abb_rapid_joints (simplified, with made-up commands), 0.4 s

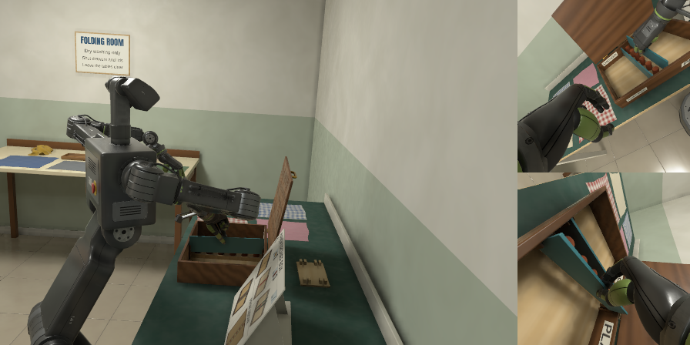R joints 76 12 -106 110 23 -76 47, 430 47 98, 41 -32 -85, 56 83 -4, 0, tips 15 40 125, 21 54 124, 6 54 124, -10 43 56, -22 42 51. L joints 57 109 -62 127 107 -46 -16, 333 377 249, -1 -1 -100, -85 52 0, 30, tips 15 -25 125, 23 -69 126, 6 -70 126, -10 -41 66, -21 -39 60. Torso joints 473. Base. Camera -321 -1453 777, 50 84 -23, 86 -50 6
T_ROB_R: MoveAbsJ [75.7,12.2,-106.3,110.4,23.1,-75.8,46.7], v10, fine, tool0;
T_ROB_R: g_MoveTo 0.0;
T_ROB_R: Set_thumb [14.6,39.8,124.7];
T_ROB_R: Set_index [21.1,54.2,124.4];
T_ROB_R: Set_middle [6.4,54.3,124.1];
T_ROB_R: Set_ring [-9.9,43.0,55.6];
T_ROB_R: Set_little [-21.9,42.3,50.8];
T_ROB_L: MoveAbsJ [57.5,108.8,-61.5,126.8,106.5,-46.1,-15.8], v10, fine, tool0;
T_ROB_L: g_MoveTo 29.8;
T_ROB_L: Set_thumb [15.0,-24.6,124.6];
T_ROB_L: Set_index [23.2,-69.0,125.9];
T_ROB_L: Set_middle [6.4,-69.7,125.6];
T_ROB_L: Set_ring [-9.7,-40.6,65.7];
T_ROB_L: Set_little [-21.4,-38.8,59.7];
Set_torso [472.6];
Set_base [0.0,0.0,0.0];

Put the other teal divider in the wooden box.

T_ROB_R: MoveAbsJ [74.5,12.0,-107.0,109.3,21.5,-75.1,47.1], v30, fine, tool0;
T_ROB_R: Set_thumb [19.6,82.8,98.7];
T_ROB_R: Set_index [19.9,39.2,117.4];
T_ROB_R: Set_middle [3.9,30.9,108.0];
T_ROB_R: Set_ring [-10.2,42.4,55.7];
T_ROB_R: Set_little [-21.6,42.3,50.7];
T_ROB_L: g_MoveTo 30.3;
T_ROB_L: Set_thumb [14.9,-24.3,124.8];
T_ROB_L: Set_index [23.3,-69.7,125.4];
T_ROB_L: Set_ring [-9.7,-40.6,65.4];
T_ROB_L: Set_little [-21.1,-39.3,59.3];
